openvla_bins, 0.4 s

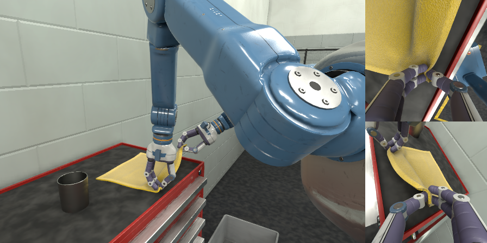R 1 108 879, -84 54 -3, -48 -73 49, 0, tips 0 0 143, 12 12 145, -12 13 145. L -75 203 714, -9 96 26, 97 15 -21, 0, tips 0 9 145, 12 -5 147, -12 -7 146. Camera 389, 1 -97 -24

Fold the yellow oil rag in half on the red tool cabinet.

142 101 115 111 124 108 0 128 128 128 128 128 128 128 128 128 138 86 112 127 138 128 0 128 128 128 128 128 128 128 128 128
